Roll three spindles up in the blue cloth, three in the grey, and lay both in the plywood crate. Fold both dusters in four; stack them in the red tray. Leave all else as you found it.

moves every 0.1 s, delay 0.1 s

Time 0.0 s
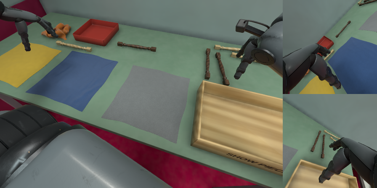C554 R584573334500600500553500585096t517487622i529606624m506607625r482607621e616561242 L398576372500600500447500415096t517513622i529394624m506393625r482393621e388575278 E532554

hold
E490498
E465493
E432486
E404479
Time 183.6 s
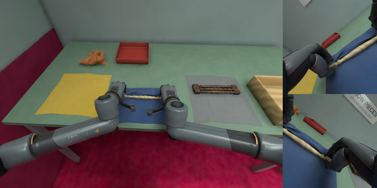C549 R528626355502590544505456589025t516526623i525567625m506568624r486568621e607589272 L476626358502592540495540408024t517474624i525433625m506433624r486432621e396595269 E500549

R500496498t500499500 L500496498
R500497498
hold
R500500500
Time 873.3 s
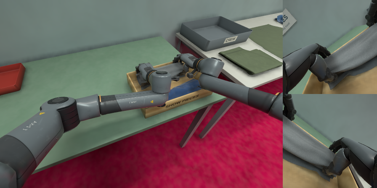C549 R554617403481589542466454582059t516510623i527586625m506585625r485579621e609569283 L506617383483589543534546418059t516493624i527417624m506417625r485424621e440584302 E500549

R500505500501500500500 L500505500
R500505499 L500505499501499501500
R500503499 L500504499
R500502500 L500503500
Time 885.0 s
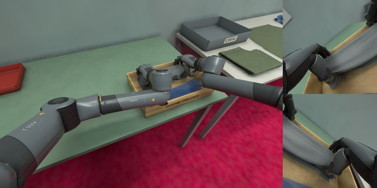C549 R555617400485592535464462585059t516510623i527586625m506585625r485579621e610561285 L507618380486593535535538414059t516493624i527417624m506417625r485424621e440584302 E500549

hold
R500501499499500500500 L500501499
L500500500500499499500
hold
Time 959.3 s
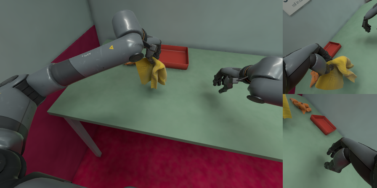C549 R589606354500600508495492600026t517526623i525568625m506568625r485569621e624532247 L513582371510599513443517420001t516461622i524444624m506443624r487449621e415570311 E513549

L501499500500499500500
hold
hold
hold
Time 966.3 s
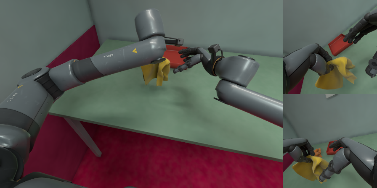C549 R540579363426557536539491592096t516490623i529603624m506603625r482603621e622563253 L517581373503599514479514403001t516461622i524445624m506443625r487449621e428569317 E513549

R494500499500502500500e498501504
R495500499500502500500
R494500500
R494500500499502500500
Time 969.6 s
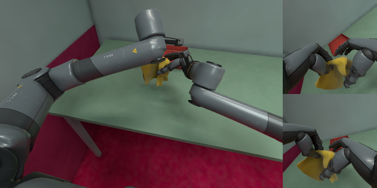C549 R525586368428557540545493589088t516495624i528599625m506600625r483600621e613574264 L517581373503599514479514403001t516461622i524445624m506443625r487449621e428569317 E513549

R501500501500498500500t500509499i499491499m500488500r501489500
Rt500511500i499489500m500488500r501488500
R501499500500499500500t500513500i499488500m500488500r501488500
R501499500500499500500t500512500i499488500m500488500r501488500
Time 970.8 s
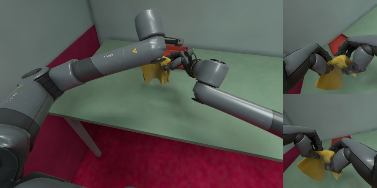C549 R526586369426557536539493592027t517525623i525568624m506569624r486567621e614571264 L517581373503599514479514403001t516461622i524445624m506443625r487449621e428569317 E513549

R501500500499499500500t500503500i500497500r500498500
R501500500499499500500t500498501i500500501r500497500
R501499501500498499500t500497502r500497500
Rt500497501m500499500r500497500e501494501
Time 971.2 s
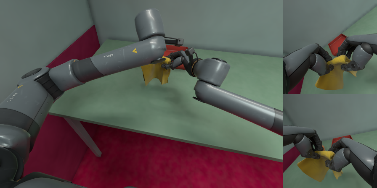C549 R526586369425557534537494593015t518533622i525563624m506565624r486563621e614570264 L517581373503599514479514403001t516461622i524445624m506443625r487449621e428569317 E513549

R500499500500499500500t499498501
R500499500t499498500r500498500
R500500500500499500500
hold
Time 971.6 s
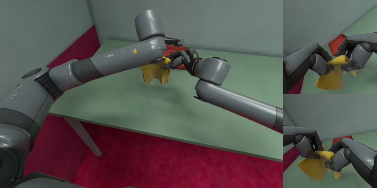C549 R527586369425558533535493593018t517529623i525564624m506564624r486560621e615568264 L517581373503599514479514403001t516461622i524445624m506443625r487449621e428569317 E513549

Rt500499501m500500501
Ri500501501
hold
Ri500499500m500499500r500499500
Rt500501500m500498500r500498500
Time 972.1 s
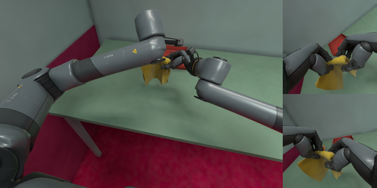C549 R527586369425558532535493594020t517528624i525565625m506564625r486559621e615568264 L517581373503599514479514403001t516461622i524445624m506443625r487449621e428569317 E513549

hold
Rt500504499i500497500m500498500
Rt501508498i500495499m500497499
Rt501513496i499493498m500496498r500499500
Rt501511497i500494498
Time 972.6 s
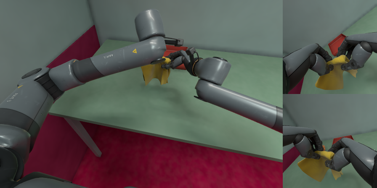C549 R526586369425558532535493594010t517534622i525560624m506561624r486558621e615568264 L517581373503599514479514403001t516461622i524445624m506443625r487449621e428569317 E513549

Rm500498499r500499500
Rm500498500
Rr500499500
Ri500496499r500498500
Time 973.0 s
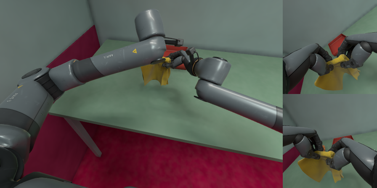C549 R526586369425558532535493593003t517539621i525558623m506558623r487557621e615568264 L517581373503599514479514403001t516461622i524445624m506443625r487449621e428569317 E513549

Rt501504499m500498500
Rt501505499
Ri500495499
Rm500498499r500498499
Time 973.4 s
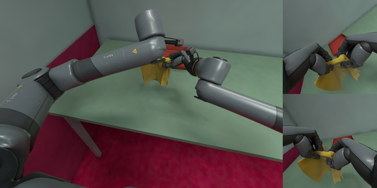C549 R526586369425558532535493594002t517539621i525558623m506557624r487556621e615568264 L517581373503599514479514403001t516461622i524445624m506443625r487449621e428569317 E513549

Rt501506498
Ri500494498m500497499
Rr500499500
hold
hold
Rr500499500
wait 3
R501500500500499500500 L500500500500501500500
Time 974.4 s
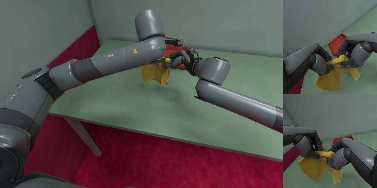C549 R527586369425558532535493593002t517539622i524558624m506557624r487554621e615568264 L517581373503599514479514403001t516461622i524445624m506443625r487449621e427569317 E513549

R501499501501497500500 L500500500500503500500
R501499501501496500500 L500500500500504500500
R501499501501496500500 L499500499500504500500
R502499502501496500500 L500500499500505499500
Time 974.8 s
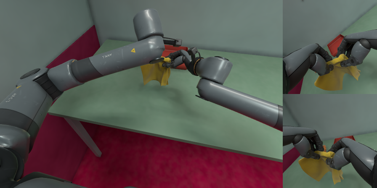C549 R527586369423557529531493595002t517539622i524558624m506557624r487554621e615567264 L517581373503599514475514404001t516461622i524445624m506443625r487449621e427569317 E513549

R502498502501496500500 L500500500500506499500
R502498501500495500500 L500500500500505500500
R502499501500495500500 L500499500500505500500
R502498502501496500500 L499499500500505500500
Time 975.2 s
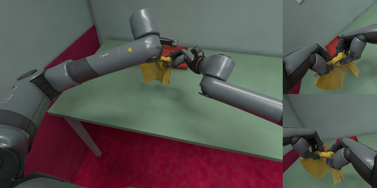C549 R527585370422557524524492597002t517539622i524557624m506557624r487554621e616564264 L517581372505599513467514407001t516461622i524445624m506443625r487449621e425569316 E513549

R502498502501496500500 L499500500500505500500
R500500499500500500500 L500500500500499500500
hold
hold
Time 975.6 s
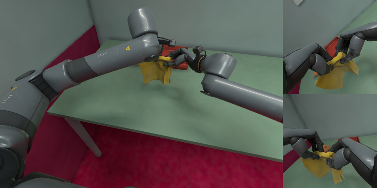C549 R528585370421557523522491597002t518539622i524557624m506557624r487554621e616562264 L517581373505599513465514407001t516461622i524445624m506444625r487449621e424569315 E513549

R500500500
hold
hold
hold
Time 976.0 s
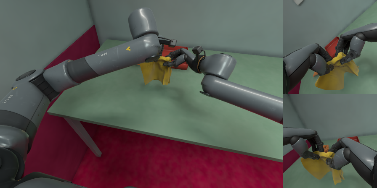C549 R528585370421557523522491597002t518539622i524557624m506557624r487554621e616562264 L517581373505599513465514407001t516461622i524445624m506444625r487449621e424569316 E513549

hold
hold
hold
hold
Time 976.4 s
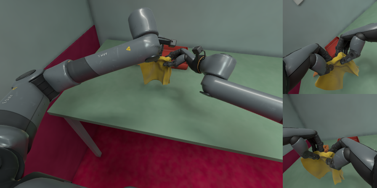C549 R528585370421557523522491597002t518539622i524557624m506557624r487554621e616562264 L517581373505599513465514407001t516461622i524445624m506444625r487449621e424569316 E513549

hold
hold
E494509
E480532
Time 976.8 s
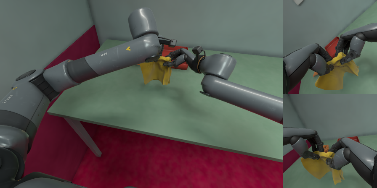C549 R527585370421557523522491597002t518539622i524557624m506557624r487554621e616562265 L517581373505599513465514407001t516461622i524445624m506444625r487449621e424569316 E513549

E463559
E453575
E457568
E472544
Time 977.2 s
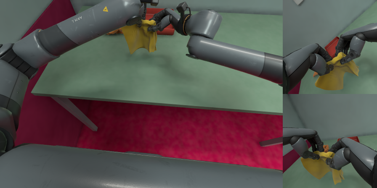C563 R506580376418557511507491599002t518539622i524557624m506557624r487554621e610558285 L495576377503599514479514403001t516461622i524445624m506444625r487449621e412565307 E504562

hold
hold
hold
hold
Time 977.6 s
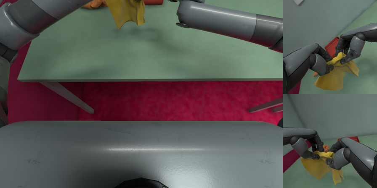C569 R496579378418557505500491600002t518539622i524557624m506557624r487554621e606556295 L485575379502599514486514402001t516461622i524445624m506444625r487449621e407563303 E500569

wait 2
E500496
E500476
E500449
E500428
E500427
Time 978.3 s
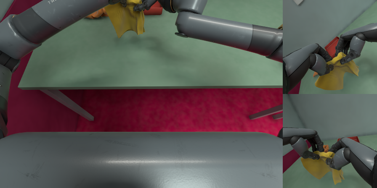C564 R496580377418557505500491600002t518539622i524557624m506557624r487554621e606557293 L485576377502599514486514402001t516461622i524445624m506444625r487449621e407564301 E500564

E500448
hold
hold
hold
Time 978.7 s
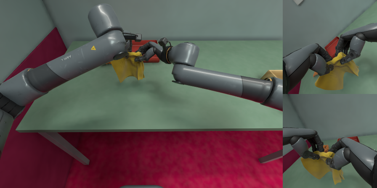C550 R496585373418557505500491600002t518539622i524557624m506557624r487554621e606562289 L485581373502599514486514402001t516461622i524445624m506444625r487449621e407569297 E500549

hold
hold
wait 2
B506500500
B519500500
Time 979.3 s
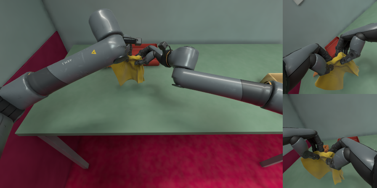C549 R496585373418557505500491600002t518539622i524557624m506557624r487554621e606562289 L485581373502599514486514402001t516461622i524445624m506444625r487449621e407569297 E500549

L500501502 B533500500
B544500500
B552500500
B556500499
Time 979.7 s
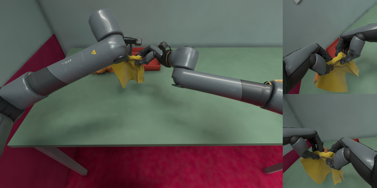C549 R496585373418557505500491600002t518539622i524557624m506557624r487554621e606563286 L485581373502599514486514402001t516461622i524445624m506444625r487449621e407569294 E500549

B557500499
B554500499
B548500500
B538500500
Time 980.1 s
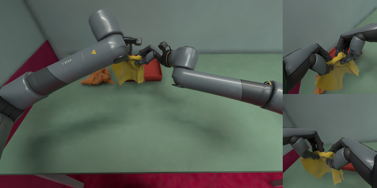C549 R496585373418557505500491600002t518539622i524557624m506557624r487554621e605562286 L485581373502599514486514402001t516461622i524445624m506444625r487449621e407569294 E500549

B525500500
B511500500
hold
hold
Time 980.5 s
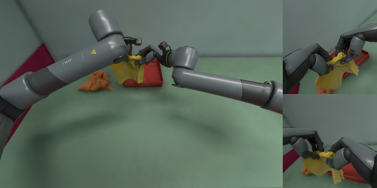C549 R496585372418557505500491600002t518539622i524557624m506557624r487554621e606562288 L485581373502599514486514402001t516461622i524445624m506444625r487449621e407569296 E500549

hold
hold
hold
hold
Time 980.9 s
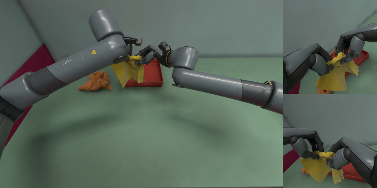C549 R496585373418557505500491600002t518539622i524557624m506557624r487554621e606562289 L485581373502599514486514402001t516461622i524445624m506444625r487449621e407569296 E500549

hold
hold
hold
hold
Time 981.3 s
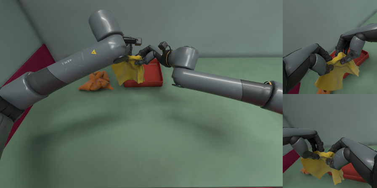C549 R496585373418557505500491600002t518539622i524557624m506557624r487554621e606562289 L485581373502599514486514402001t516461622i524445624m506444625r487449621e407569297 E500549

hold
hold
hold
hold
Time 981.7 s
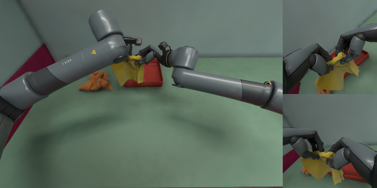C549 R496585373418557505500491600002t518539622i524557624m506557624r487554621e606562289 L485581373502599514486514402001t516461622i524445624m506444625r487449621e407569297 E500549

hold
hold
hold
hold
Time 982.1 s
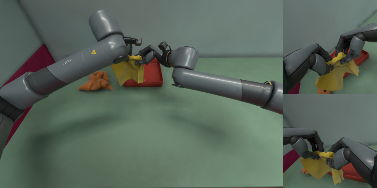C549 R496585373418557505500491600002t518539622i524557624m506557624r487554621e606562289 L485581373502599514486514402001t516461622i524445624m506444625r487449621e407569297 E500549

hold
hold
R501500502 L501499501
R502500504501500500500 L502500504501500500500
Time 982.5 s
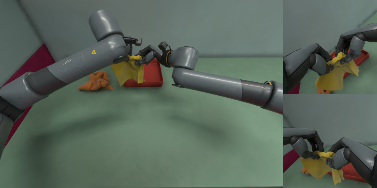C549 R496585373418557505500491600002t518539622i524557624m506557624r487554621e606562289 L485581373502599514486514402001t516461622i524445624m506444625r487449621e407569297 E500549

R504500507502500500500 L504500508502500500500
R506500511503500500500 L506500511503500500500
R508500515503500500500 L508500513504500500500
R508501516504500500500 L509501515504500500500
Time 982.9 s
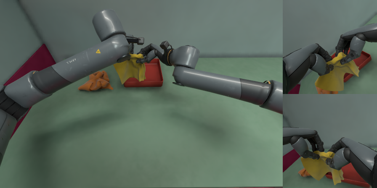C549 R498585377418557507500488599002t518539622i524557624m506557624r487554621e605563289 L487581377502598517486517402001t516461622i524445624m506444625r487449621e409569298 E500549

R509501516504500500500 L508501516504500500500
R509501516504500500500 L509500515504500500500
R508500517504500501500 L509500515504500500500
R508500517504501500500 L509501515504500500500
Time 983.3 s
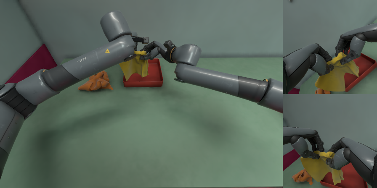C549 R502585384418556510499482598002t518539622i524557624m506557624r487554621e604563291 L491581384502597523486523404001t516461622i524445624m506444625r487449621e413569301 E500549

R509500517504501500500 L508501516504500499500
R508500516504500500500 L508501516504500499500
R507501516504500500500 L507501516504500500500
R507501517504500500500 L506501516505500500500
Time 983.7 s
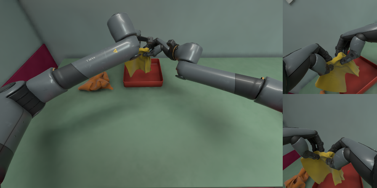C549 R505585392418555513500476597002t518539622i524557624m506557624r487554621e602563292 L494582391502596528486528405001t516461622i524445624m506444625r487449621e418569303 E500549

R506501518503500500500 L506501517505500500500
R505501518503500500500 L506501517504500500500
R505501517504501500500 L505502517504500500500
R506501518504501500500 L505502516504500500500
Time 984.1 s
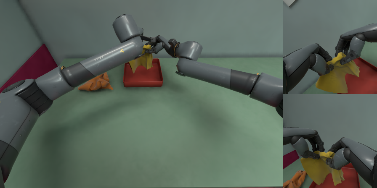C549 R508586400418555516500471596002t518539622i524557624m506557624r487554621e599562295 L497582399502594534486534407001t516461622i524445624m506444625r487449621e423569304 E500549

R506502518504500500500 L505501517504500500500e509496504
R505501518504500500500 L505502517504500499500
R504502517503500500500 L504503517504500500500
R505502517503501500500 L504503516504500500500
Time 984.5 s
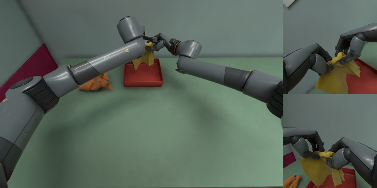C549 R510587408418554519500466594002t518539622i524557624m506557624r487554621e594562298 L499583407502592539486539409001t516461622i524445624m506444625r487449621e427568306 E500549

R504504517503501500500 L504504516503500500500
R503506517503500500500 L503507515503500500500
R502508516503500500500 L502509515503500500500
R501510516 L501510515503500499500
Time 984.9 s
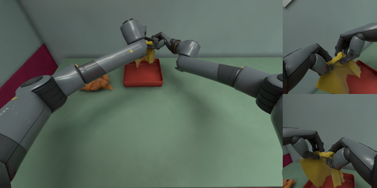C549 R511589415418553522500461592002t518539622i524557624m506557624r487554621e588561302 L501585414501590543486543411001t516461622i524445624m506444625r487449621e433568307 E500549

R501512515502500500500 L500510515
R501511515 L501511514502500500500
R501510513502501500500 L500510513
R500508511 L500509511502500500500
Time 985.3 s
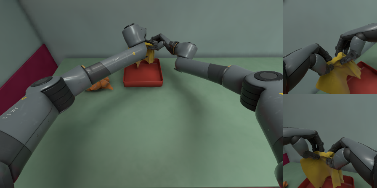C549 R512594422418552523499459591002t518539622i524557624m506557624r487554621e579563306 L501590421502589545486545412001t516461622i524445624m506444625r487449621e438569308 E500549

R500506508 L500506507
R500502505501500500500 L500504504
R500501502 L500501502501500500500
hold
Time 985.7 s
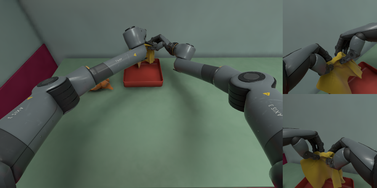C549 R512596425418551524500457590002t518539622i524557624m506557624r487554621e572564308 L501592424502588547486546412001t516461622i524445624m506444625r487449621e442569308 E500549

hold
hold
hold
hold
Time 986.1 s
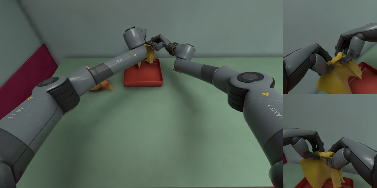C549 R512596425418551524500457590002t518539622i524557624m506557624r487554621e571565308 L501592424502588547486547413001t516461622i524445624m506443625r487449621e442570308 E500549

hold
hold
R499499500 L499499499
R499498499500499498500 L498499499500499498500
R498496499500499497500 L497498499500499496500
